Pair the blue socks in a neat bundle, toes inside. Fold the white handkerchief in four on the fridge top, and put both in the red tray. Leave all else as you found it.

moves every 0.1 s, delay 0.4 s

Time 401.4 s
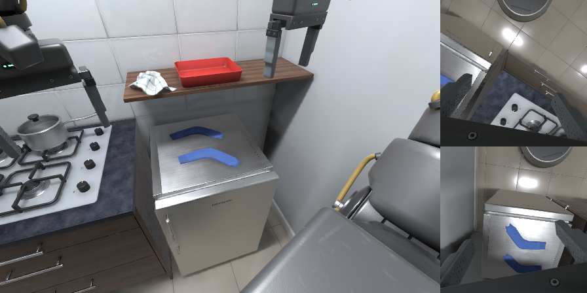C540 R536536354499600500422500437110e582474310 L439547308500600500422500438110e437471234 E462541

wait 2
R503500501500500501500
R508501503501499502500
R513503505502498503500
R518505507502496505500
R522508509503495506500e528513497
R524511511504494507500e533517496
R526514512504493508500e537523497
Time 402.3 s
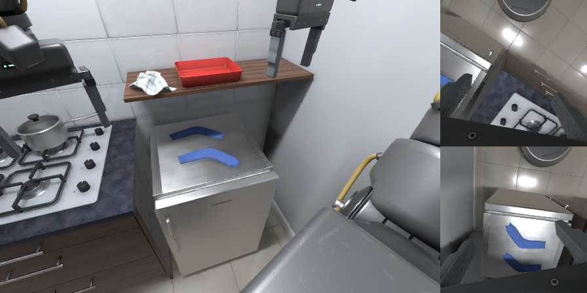C540 R539536355498600501423499437110e584475310 L439547308500600500422500438110e437471235 E462541

R526518513505492509500e540529499
R524524514506490510500e543535500
R521529514506488511500e543542503
R515533514507486512500e540548506
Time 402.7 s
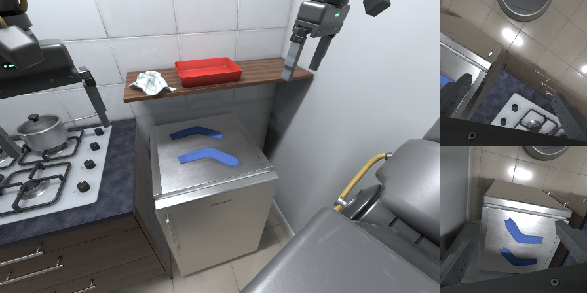C540 R547540359488599505428495431110e595480309 L439547308500600500422500438110e437471235 E462541

R506538515508485512500e537554509
R496542515509483512500e531558514
R485544515510480512500
R473547514511478512500
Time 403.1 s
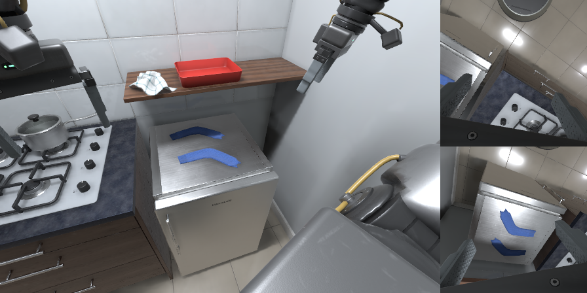C540 R556549364475596509438491422110e612495310 L439547308500600500422500438110e437471235 E462541

R460550513512477511500e506566531
R449552509513476510500e494567537
R439553504513474508500e483564542
R432551498513473505500e473554543
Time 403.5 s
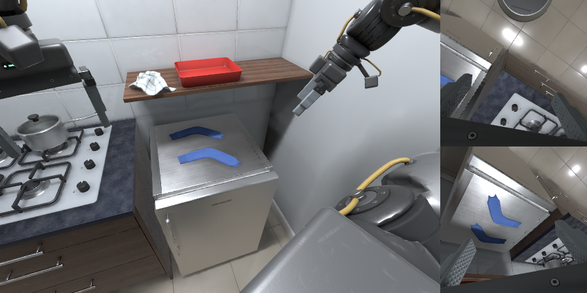C540 R553568371453588511465493407110e625518315 L439547308500600500422500438110e437471235 E462541

R428548492514472503500e465544543
R427543485515472502500e459536542
R427536479516471501500e453527540
R428531474518470500500e447518539
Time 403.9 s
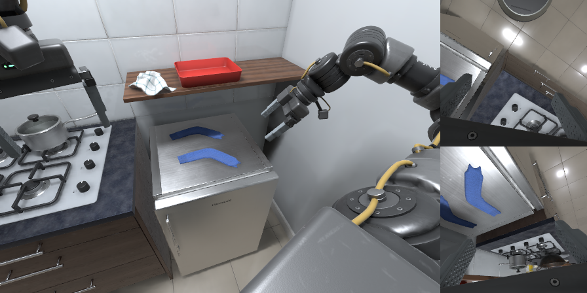C540 R535586374440579507495505400110e623545329 L439547308500600500422500438110e436471234 E462541

R433525471519471499500e444512535
R437521468520471499500e443504531
R444518468521472498500e445497526
R451515470522472498500e445491522
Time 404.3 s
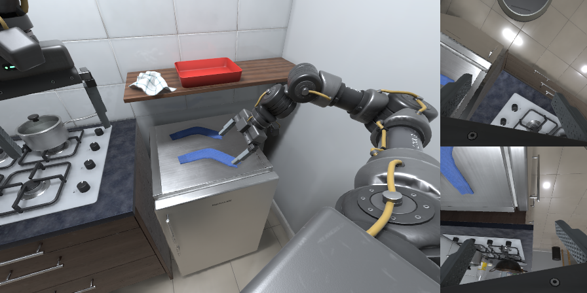C540 R502606367436577497539529413110e606560347 L439547308500600500422500438110e437471235 E462541

R459513472521474497500e448484518
R465511474521475497500e450482514
R473509479520478497500e455480510
R478508482519479497500e456479507
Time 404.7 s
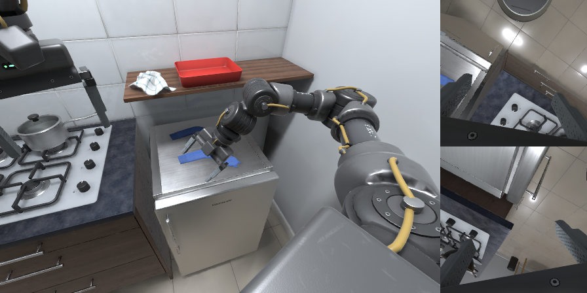C540 R477614355439579494569549447110e583563360 L439547308500600500422500438110e437471234 E462541

R484507486518482496500e462479503
R487505489517484496500e466480501 Le500499500
R491504492514486497500e473484500
R493502495512489498500e479484499
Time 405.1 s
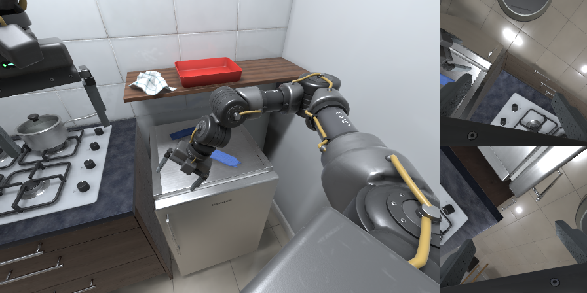C540 R464619345444583498583555489110e562556366 L439546308500600500422500438110e437471234 E462541

R496504497509492498500e482487498
R497502499506494498500
R498500499503496499500
hold
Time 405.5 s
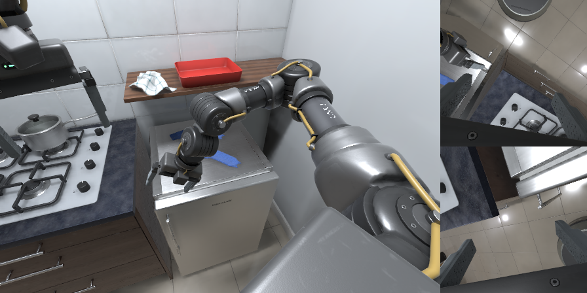C540 R459621341448585504584551517110e548548366 L439547308500600500422500438110e437471234 E462541

hold
hold
R500500499501500500500
R499502497503499499500
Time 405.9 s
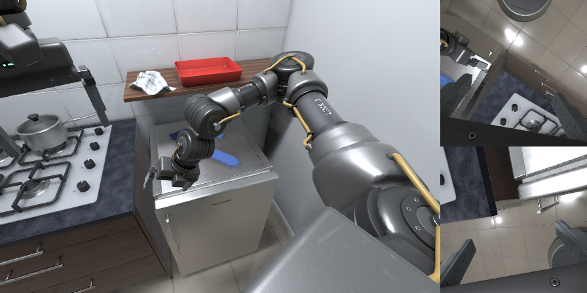C540 R457621340449586507583546530110e543544366 L439546308500600500422500438110e437471234 E462541

R497505495507496497500e479489497
R495507493512493495500e464481493
R494508493517490493500e454475489
R494508494520487492500e448474484
R495504498523486493500e448472480
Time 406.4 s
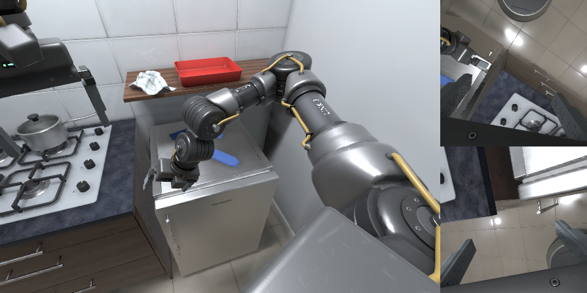C540 R457622339450586509583545533110e542544366 L439546308500600500422500438110e437471234 E462541

R497500502524486494500e448472475
R498497505522488495500e455473474
R498495506518490496500e463479475
R499495505513493497500e474486481
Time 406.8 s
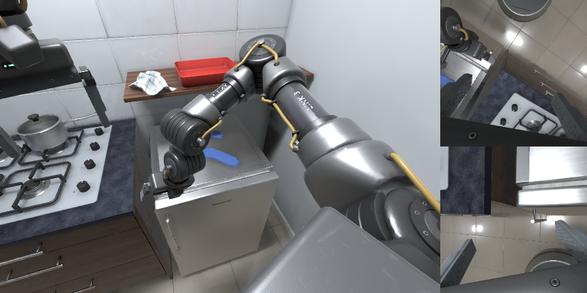C540 R455625337455586523580527554110e525535362 L439547308500600500422500438110e437471235 E462541

R499497503507496498500e487491490
hold
R500500501501500500500
hold
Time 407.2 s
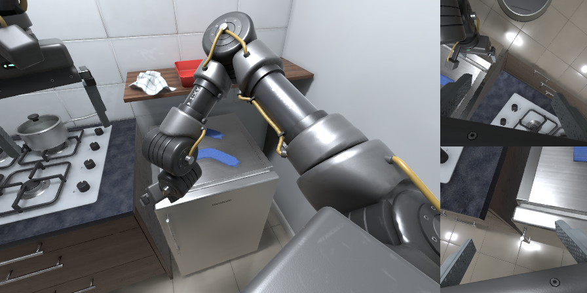C540 R454624339455580540570504571110e507525352 L439546308500600500422500438110e437471235 E462541

hold
hold
B500500496
B501500487
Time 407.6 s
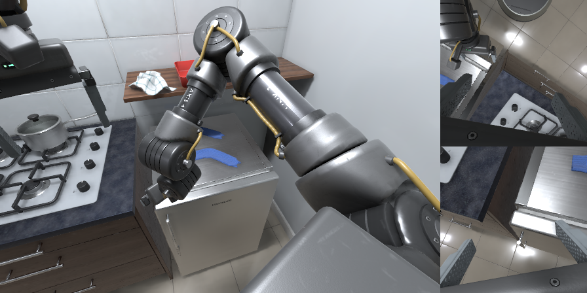C540 R454624339455579542569500573110e503523349 L439547308500600500422500438110e437471234 E462541

B502500476
R502500501 B503500466
B504500457
L502500501 B505500449
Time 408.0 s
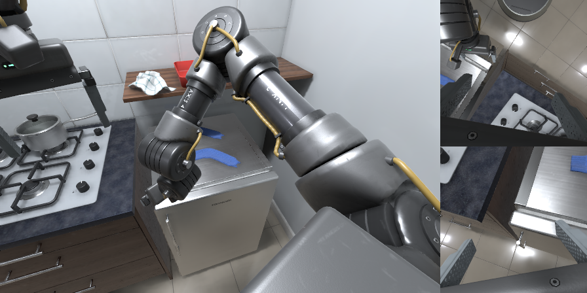C540 R454624340455579543569500573110e503523349 L439547308500600500422500438110e437471234 E462541

B505500442
R501500500 B505500435
B506500430
B507500426
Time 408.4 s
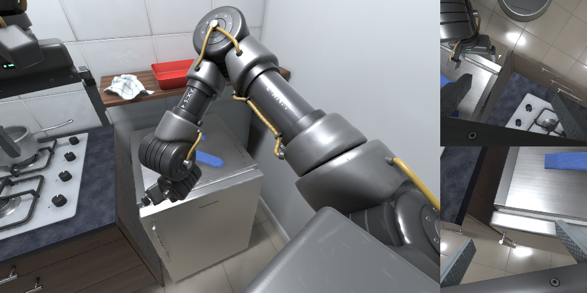C540 R454624340455579543569500573110e501523348 L439547308500600500422500438110e437471233 E462541

B507500422
B507499420
B507499420
R501499500 B507499421
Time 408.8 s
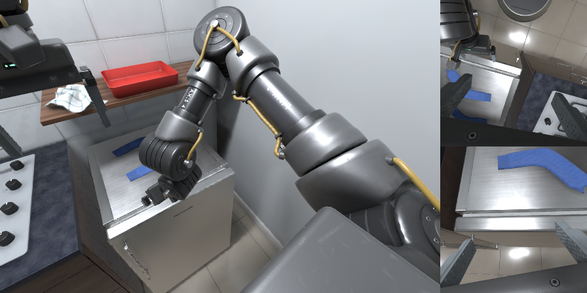C540 R454624340455579543569500573110e500523348 L439547308500600500422500438110e437471232 E462541

B506499425
B506499427
B506500433
B506500440
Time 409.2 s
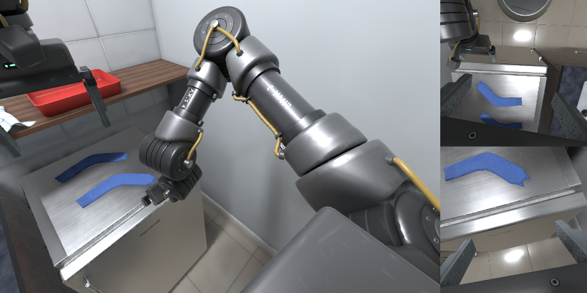C540 R454624340455579542569500573110e500523348 L439547308500600500422500438110e437471232 E462541

R499500499 B505500445
B504500453
B503500462
R499499499 B502500472
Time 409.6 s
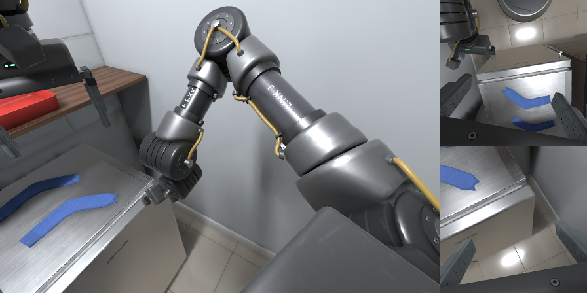C540 R454624340455579542569500573110e501523348 L439547308500600500422500438110e437471233 E462541

B502500481
hold
R498500499 L498500499 B506500499
B518500501
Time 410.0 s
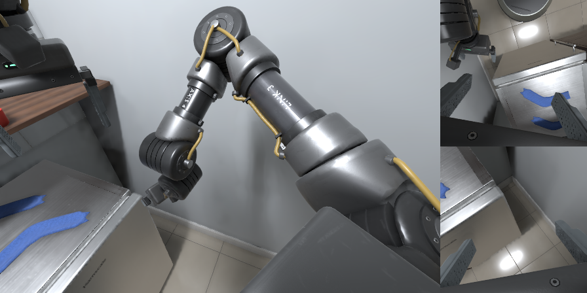C540 R454624340455579542569500573110e502523348 L439547308500600500422500438110e437471233 E462541

B533500500
B546500500
L495503507 B554500500
B558500500
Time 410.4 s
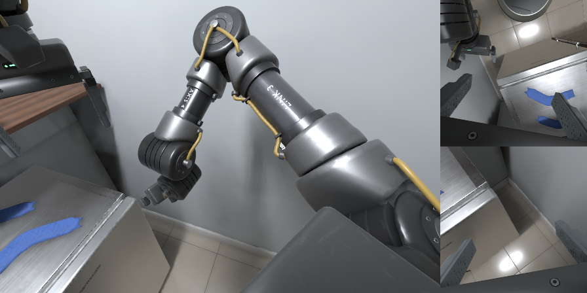C540 R454623340455578543569500573110e503523349 L439546308500600500422500438110e437471235 E462541

B557500500
B551500500
R502498497 B542500500
B530500500
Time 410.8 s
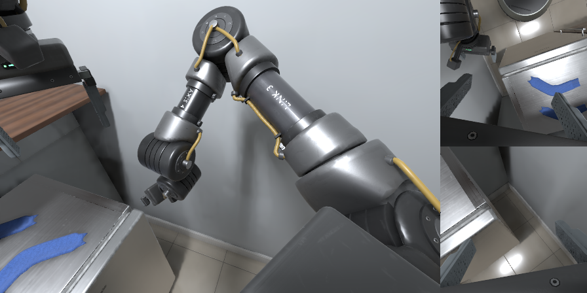C540 R454624339455579542569500573110e505523346 L439547308500600500422500438110e439471231 E462541

B516500500
B505500504
B500500514
B501500528
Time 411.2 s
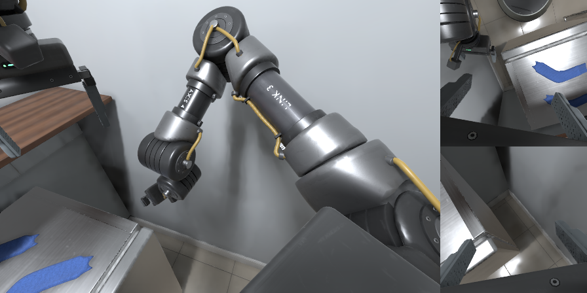C540 R454624339456579542569500573110e505523347 L439547308500600500422500438110e439471232 E462541

L498500498 B503500542
R495502501 B505500553
B506500561
B506500568
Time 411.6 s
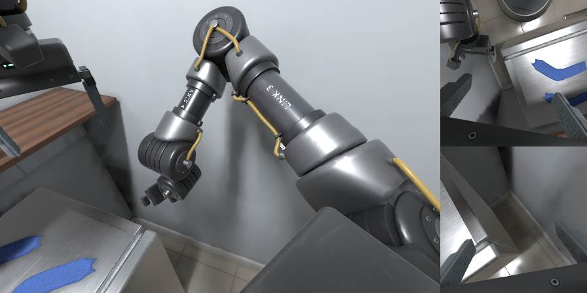C540 R454624339455579542569500573110e503523349 L439546308500600500422500438110e436471235 E462541

L500499497 B506500572
R501498497 B506500574
L500499498 B506500573
B506500570
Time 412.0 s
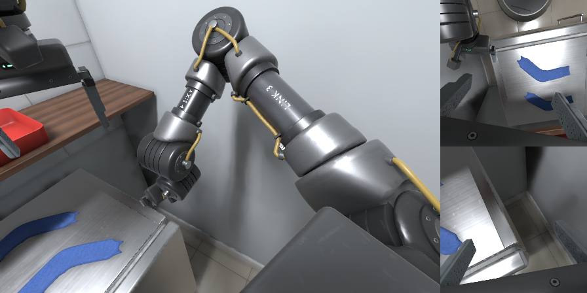C540 R454624339455579542569500573110e503523348 L439547308500600500422500438110e437471234 E462541

B506500562
B505500553
R502499500 B504500542
L503499500 B502500531
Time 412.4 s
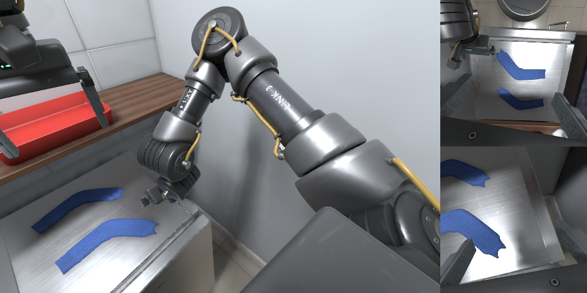C540 R453624339455579542569500573110e506523348 L439546308500600500422500438110e437471236 E462541

B501500517
R502500501 L503500501
hold
hold
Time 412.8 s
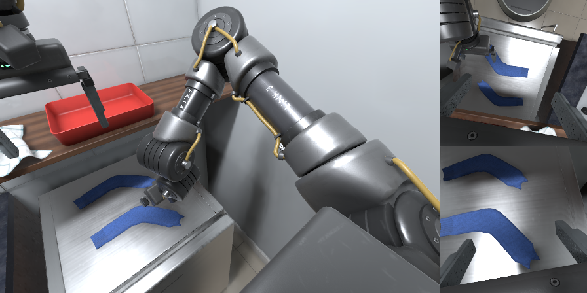C540 R454624339456579542569500573110e503523348 L439547308500600500422500438110e437471234 E462541

hold
hold
hold
hold
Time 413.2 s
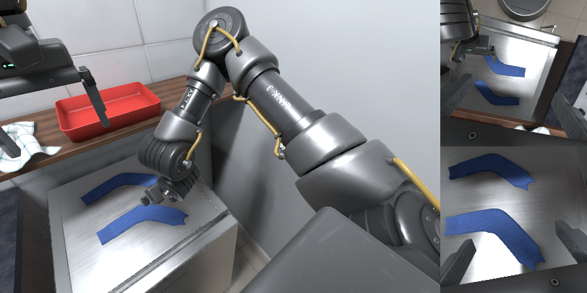C540 R454624339455579542569500573110e503523348 L439546308500600500422500438110e437471234 E462541

hold
E501500
E516499
E545498
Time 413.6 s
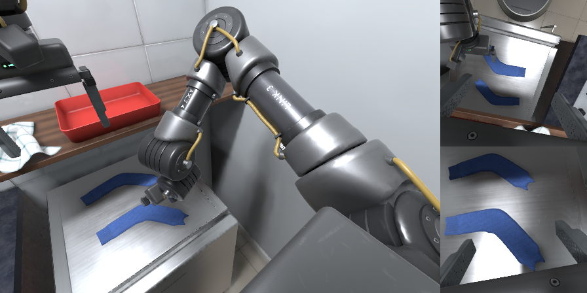C540 R454624340455579543569500573110e503523349 L439546308500600500422500438110e437471235 E462541

E577497
E601495
E606495
E591496
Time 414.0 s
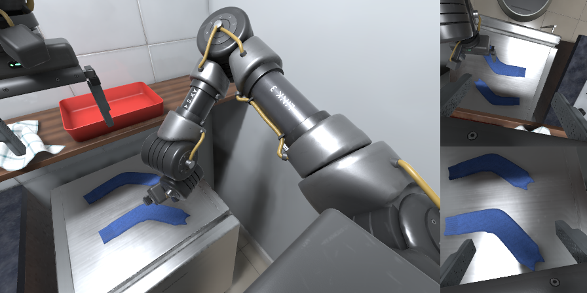C540 R458624341457579544571500570110e507523348 L442547310500600500420500440110e437471236 E464540

E559497
hold
hold
hold
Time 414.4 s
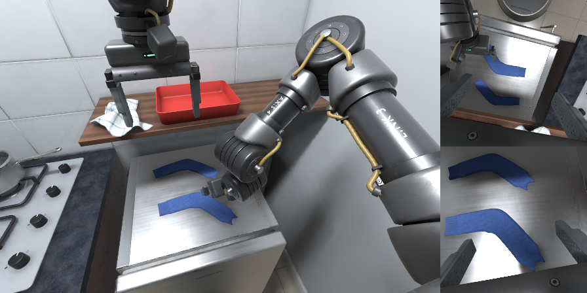C539 R507624349478579558593500536110e555524336 L480547326500600500403500478110e446471261 E487539

hold
hold
hold
R501504506501502500460e502510503 L497508503501492500460
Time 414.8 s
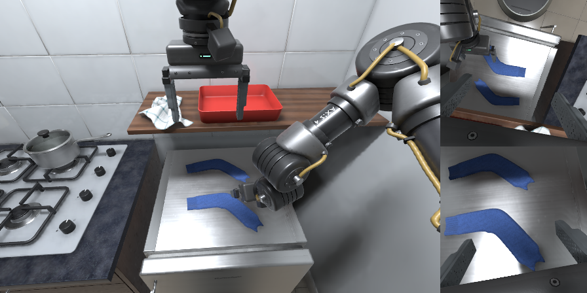C539 R525624346487579560598500522110e571524326 L495547328500600500400500492110e452472269 E496539

R502509513502506500460e502521507 L494518508503482500460
R504516523503510500460e495525508 L489533514505467501460e490510521
R506522533505514500460 L484544519507455501460e482518535
R507526539506516500460e487534508 L479552520509447500460e479524540
R507526540506517500464e491541508 L476552518511446499460
R507526540506517501500e490538506 L475551515512446499464
